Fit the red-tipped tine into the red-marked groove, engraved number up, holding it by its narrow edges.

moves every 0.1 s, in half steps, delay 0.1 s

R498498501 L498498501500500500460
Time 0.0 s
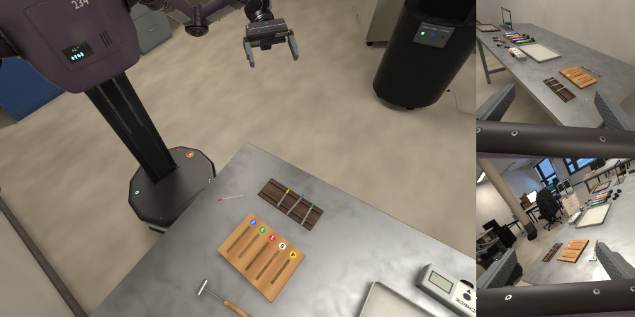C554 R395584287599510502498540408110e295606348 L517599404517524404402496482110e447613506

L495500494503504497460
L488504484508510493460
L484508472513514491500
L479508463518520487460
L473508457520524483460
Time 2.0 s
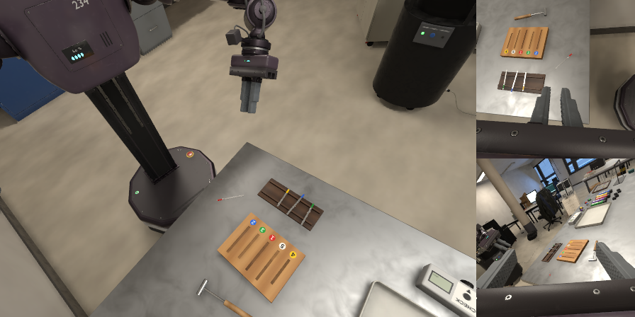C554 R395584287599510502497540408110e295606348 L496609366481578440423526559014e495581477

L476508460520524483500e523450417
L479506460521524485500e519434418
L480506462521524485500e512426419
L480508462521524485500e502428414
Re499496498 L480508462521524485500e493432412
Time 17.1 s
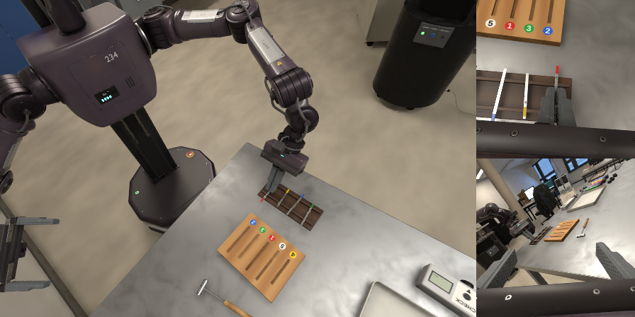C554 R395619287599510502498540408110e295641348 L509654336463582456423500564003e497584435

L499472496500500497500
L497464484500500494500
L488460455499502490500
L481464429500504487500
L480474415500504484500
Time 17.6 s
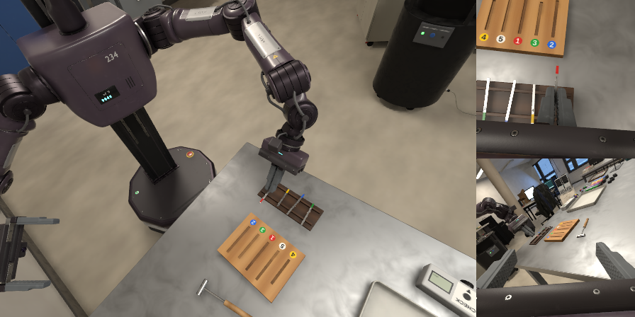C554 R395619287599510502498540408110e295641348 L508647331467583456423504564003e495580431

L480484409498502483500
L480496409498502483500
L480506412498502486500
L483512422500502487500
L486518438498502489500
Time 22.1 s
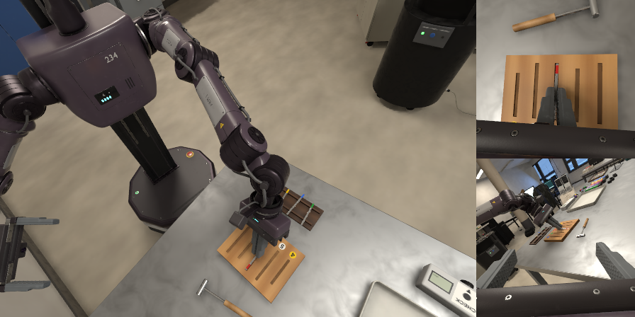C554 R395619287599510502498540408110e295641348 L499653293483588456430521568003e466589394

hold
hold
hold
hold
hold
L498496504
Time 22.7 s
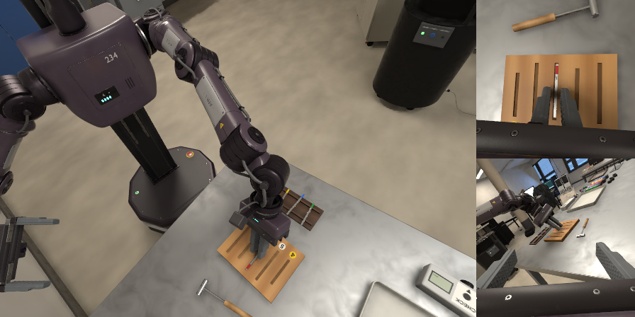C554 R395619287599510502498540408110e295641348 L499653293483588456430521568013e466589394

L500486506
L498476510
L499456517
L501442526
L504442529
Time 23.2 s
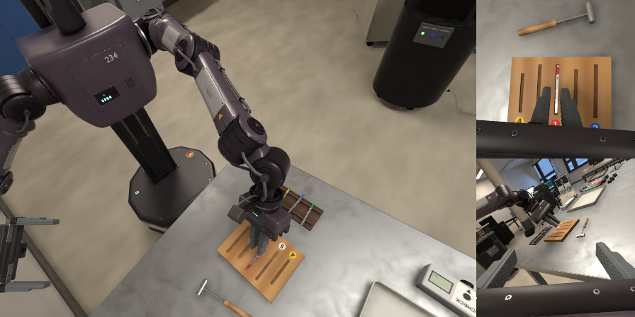C554 R395619287599510502498540408110e295641348 L499646295483588456430521568013e467584395

L502454530
L500466524
L499476517
L499488511
L500494506
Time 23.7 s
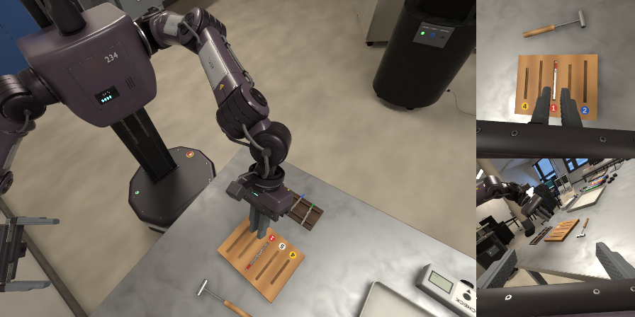C554 R395619287599510502498540408110e295641348 L499636300483588456430521568013e473574402

hold
hold
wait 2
L500500503
hold
hold
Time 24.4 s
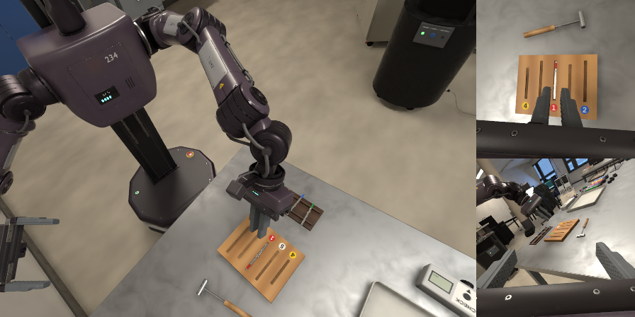C554 R395619287599510502498540408110e295641348 L500635300483588456430521568013e472574402

L500500506
hold
hold
hold
hold
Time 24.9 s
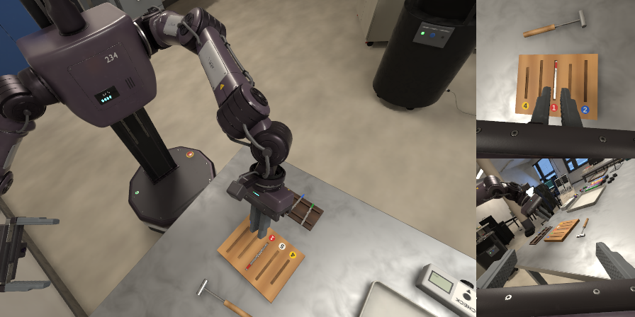C554 R395619287599510502498540408110e295641348 L500636300483588456430521568013e472574402

hold
hold
hold
hold
hold
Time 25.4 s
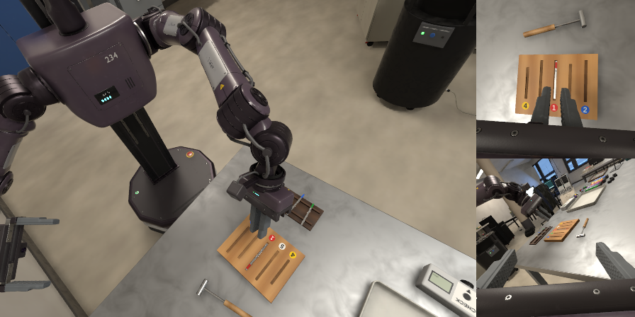C554 R395619287599510502498540408110e295641348 L500636300483588456430521568013e472574402

done
